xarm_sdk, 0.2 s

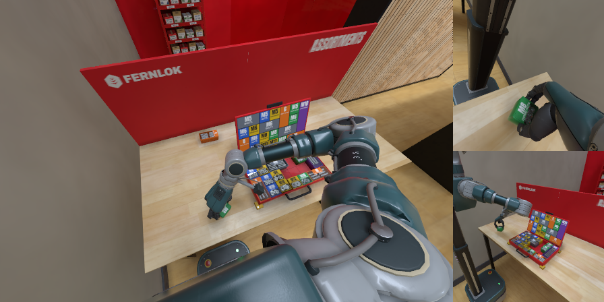R 273 -63 102, 2 -4 -100, -52 85 -4, 48, tips 15 14 124, 23 78 125, 6 77 125, -10 41 57, -21 41 52. Base. Head -20 55. Camera 121 -29 712, 54 -19 -82, -34 -94 0
arm.set_servo_cartesian([272.6, -63.1, 102.3, -177.5, -0.1, -148.4])
arm.set_gripper_position(425)
arm.move_thumb(14.8, 14.4, 124.3)
arm.move_index(23.3, 77.6, 125.5)
arm.move_middle(5.7, 77.2, 125.4)
arm.move_ring(-9.6, 41.3, 57.1)
arm.move_little(-21.4, 40.8, 52.1)
base.move(0.0, 0.0, 0.0)
head.move(-19.9, 55.1)

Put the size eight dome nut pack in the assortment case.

arm.set_servo_cartesian([277.6, -93.2, 106.4, -176.4, 0.1, -165.4])
arm.set_gripper_position(297)
arm.move_thumb(15.9, 34.4, 120.7)
arm.move_index(22.8, 68.0, 123.8)
arm.move_middle(5.5, 66.0, 122.6)
arm.move_ring(-10.1, 41.8, 56.6)
arm.move_little(-21.0, 40.8, 52.1)
base.move(-0.2, 0.0, 0.0)
